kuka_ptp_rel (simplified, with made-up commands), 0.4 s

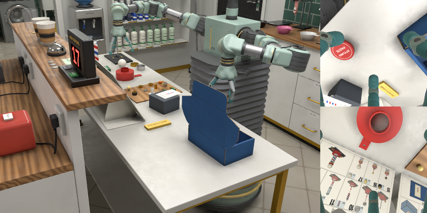R joints 119 58 -117 80 -111 110 75, 514 -453 973, 0 0 -100, 3 100 0, 142, tips 0 -82 147, 70 41 147, -71 41 147. L joints 96 77 -85 128 -124 121 90, 346 368 930, 0 0 -100, 17 98 0, 91, tips 0 54 146, 46 -27 146, -46 -27 147. Torso joints 283. Base. Camera 1287 1459 1531, -44 -79 -42, -87 49 0

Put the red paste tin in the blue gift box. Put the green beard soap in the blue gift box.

R: PTP_REL {A1 0.06, A2 0.02, A3 0.00, A4 0.14, A5 -0.03, A6 0.04, A7 0.10}
L: PTP_REL {A1 -0.01, A2 0.10, A3 0.00, A4 0.01, A5 0.02, A6 -0.04, A7 -0.06}
L: GRIP(91.0)
SET_base({forward -1.0, left -89.1, turn_left 0.12})
